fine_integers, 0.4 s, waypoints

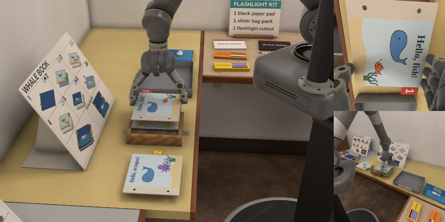R 417 320 84, 1 1 -100, 66 75 1, 145, tips 0 -86 177, 30 83 179, 0 83 179, -30 83 179. Base. Camera -636 1039 804, 69 -50 -52, -59 -81 -1
41692,31977,8430,11067,29325,181,14491,0,-8554,17710,3034,8281,17874,0,8267,17864,-3034,8293,17905,0,0,0

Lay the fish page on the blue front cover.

51639,21847,8910,11274,29592,440,13019,0,-7058,18097,3034,7625,18096,0,7417,18069,-3034,7541,18098,0,3,1
